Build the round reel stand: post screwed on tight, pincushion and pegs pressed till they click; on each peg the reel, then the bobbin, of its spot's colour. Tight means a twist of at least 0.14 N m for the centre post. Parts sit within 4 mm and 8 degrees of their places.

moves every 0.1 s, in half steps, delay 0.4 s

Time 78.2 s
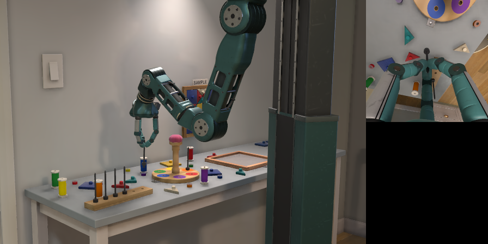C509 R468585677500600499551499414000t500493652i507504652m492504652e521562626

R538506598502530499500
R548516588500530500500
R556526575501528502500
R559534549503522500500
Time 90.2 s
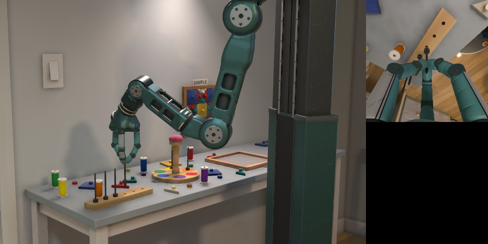C509 R456590633500600500580500440000t500492652i506503652m492505652e526565610

R572492574500530497500
R574494573502530499500
R575496574502530499500
R577496573500532500500
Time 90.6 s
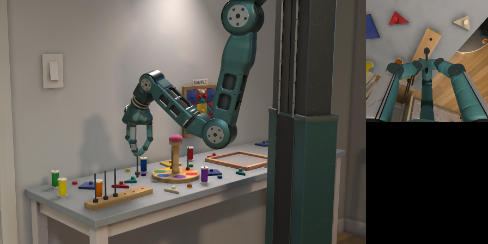C509 R468587647499600500568500427000t500492652i506503652m492505652e531566612

R576498571500534500500
R574500573500534497500
R572504577500534497500
R569508579502534499500
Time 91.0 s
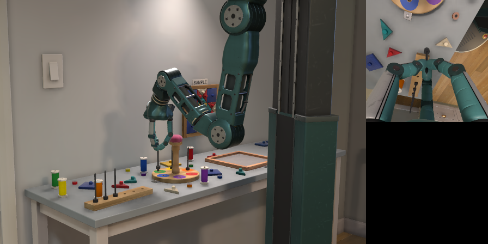C509 R485586663499600500550500413000t500492652i506503652m492505652e535566614

R561512582502532499500
R551518582502530499500
R537526572502522499500
R521532557502514499500
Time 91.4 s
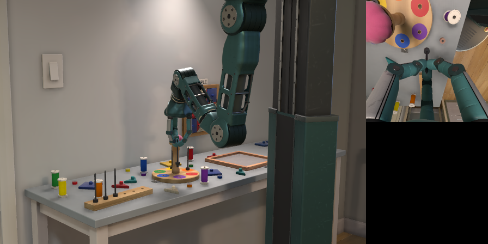C509 R500586680499600499526499403000t500492652i506503652m492505652e536566618

R509530533502508499500
R503524515
R501514504
hold
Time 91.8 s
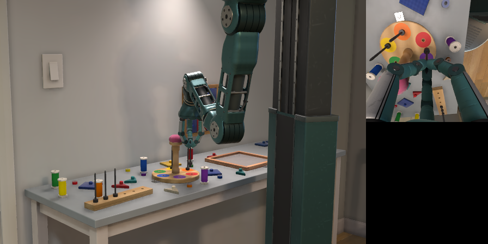C509 R509592695500600499509499400000t500492652i506503652m492505652e536565625

hold
hold
R500506497500502503500
R502512496
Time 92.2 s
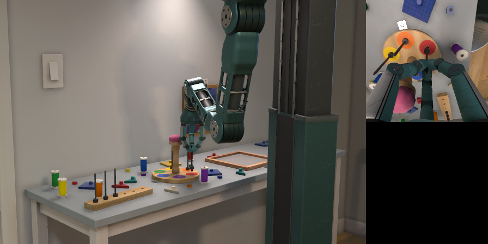C509 R509595697500600500508500400000t500492652i506503652m492505652e536565625

R502518496
R500518497i487494492
R500518500
R500518500
hold
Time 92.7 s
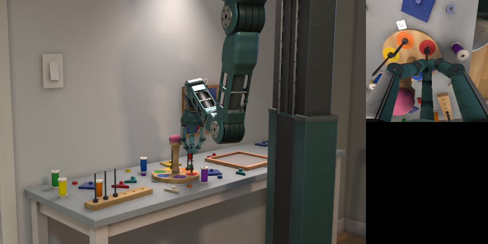C509 R510597697499600499507500400000t500492652i506503652m492505652e537565624

R500512497
hold
hold
R500506497t500505498i494497497m507496497
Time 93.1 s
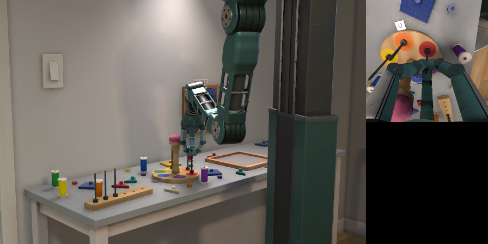C509 R510599697498600500507500400000t500492652i506503651m492505652e537565623

R500500497t500500501i499500500m501500500
Rt500499500i501500500m499500500
R500502500t500499499i501501499m499501499
R500500500t500498499i501501499m498501499
R500494500t500497500i502501500m498501500
R498484501t500496500i503502500m497502500
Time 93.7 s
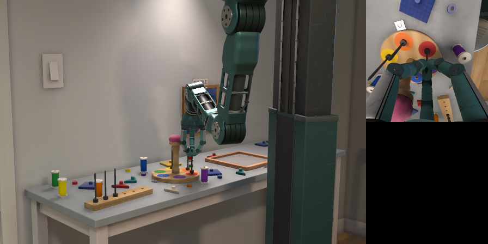C509 R510599697499600500507500400002t500491653i507504652m491505653e537565623

R498478501i503502500m498501500
R497476500502500499500t500498500i503502500
R497476500t500502501i499500501m501499501
R500482500t500503501i498499501m503498501
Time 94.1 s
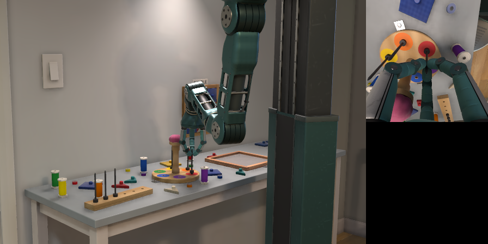C509 R510598697499600499507500400006t500488652i509505652m489506652e536565624

R501488502t500504501i497498501
R500496500499500498500t500505500i496498500m505497500
R500504500t500506500i496497500m505497500
R500510500t500505500i495497500m505497500
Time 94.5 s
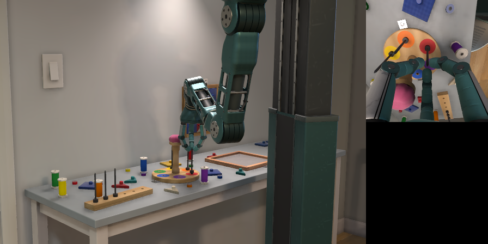C509 R509593697499600500507500400010t500487652i511506652m488507652e536565625

R500516500t500504498i496498498m504497497
R500518500t500505497i494496496m506496496
R502520499t500509495i488493492m512493492
R500524497t500515492i481489488m519489488
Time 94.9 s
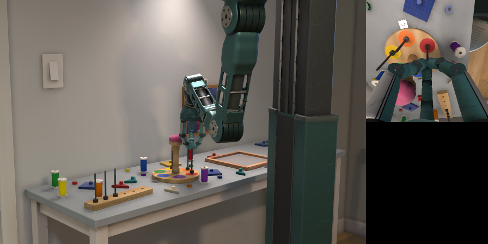C509 R509593697500600500507500400001t500492653i508504653m492505654e535565626

R500530497t500516491i480488486m521488486
hold
Rt500515491
hold
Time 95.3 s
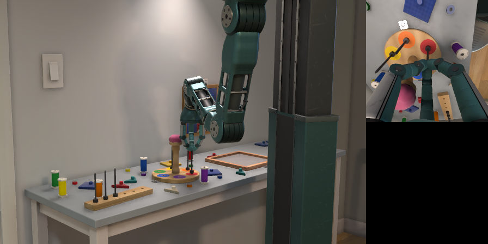C509 R509594697499600501507501400000t500494652i506503652m494504652e536565625

hold
R500512497t500508496i489494494m511494494
R500502497t500499500i499500500m501500500
R500502497i501500500m499500500
R500502497t500499500i501501500m499501500
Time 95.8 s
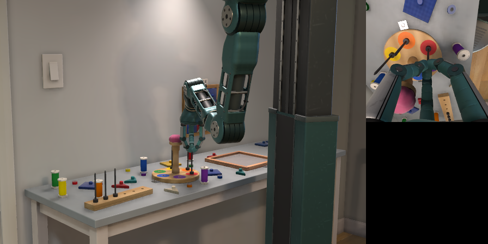C509 R509595697499600501507501400000t500496652i506503652m494504652e536565625

R502494496t500499499i501501499m498501499
R500482490t500501499i499500499m501500499
R494468475500498500500t500495500i504502500m496502500
R485460454500494500500t500492500i506503500m495503500
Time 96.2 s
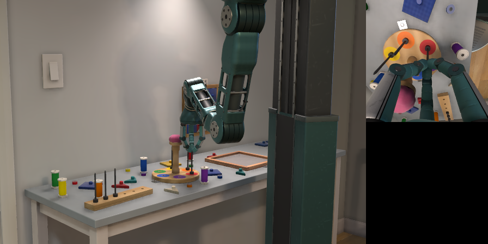C509 R509595697500600500507500400000t500493652i507504653m492505653e536565625

R470462433500486500500t500492500m495503500
R455468419500478500500
R442478419500472500500t500498501
R433490420500468500500
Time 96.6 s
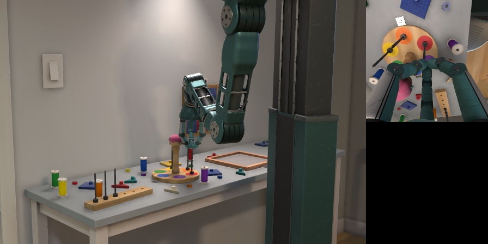C509 R508589691500600500509500400007t500489652i510506652m489506652e536565623

R427498422498464501500
R424504424497464500500
R423506427497464500500
R423508427498466501500i501500500
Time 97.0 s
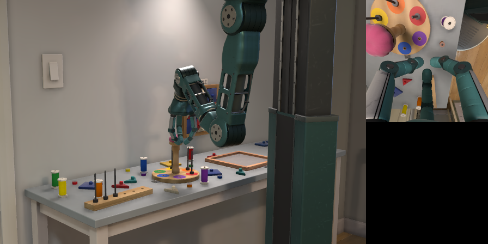C509 R496584674500600501528501404015t500484653i513508652m486508652e535566617

R423508427498468501500
R423510427498468501500
R423510427498470501500
R427510425498472501500
